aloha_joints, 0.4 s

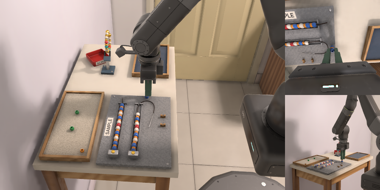R joints 10 44 100 0 36 -11, 476 -139 34, 0 0 -100, 2 -100 0, 13. Torso joints 484. Base. Camera 443 575 637, 6 -75 -66, -100 -7 0
[0.173, 0.766, 1.749, 0.000, 0.624, -0.198, 0.12, 0.484, 0.000, 0.000, 0.000]

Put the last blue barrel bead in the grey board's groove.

[0.171, 0.773, 1.747, 0.001, 0.620, -0.196, 0.25, 0.484, 0.000, 0.000, 0.000]
